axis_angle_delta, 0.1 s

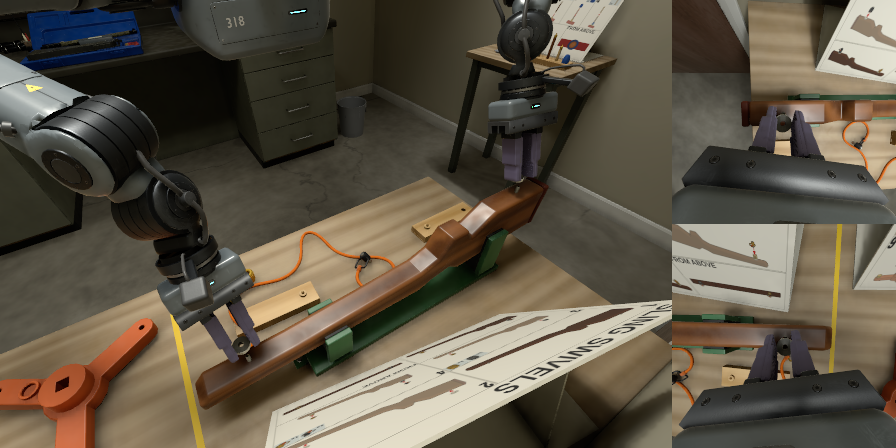R 561 -283 123, 40 8 -91, 20 -98 0, 22. L 562 245 202, 40 -8 -91, -18 -98 0, 23. Camera 813 -254 528, -65 33 -68, 50 87 -5

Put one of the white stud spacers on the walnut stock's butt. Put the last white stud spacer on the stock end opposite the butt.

right position: 0.5 0.1 -0.2; rotation: 0.80 -0.59 -0.10 0.6; gripper: 0.0
left position: 0.5 -0.1 -0.1; rotation: -0.71 0.08 -0.70 0.1; gripper: 0.0
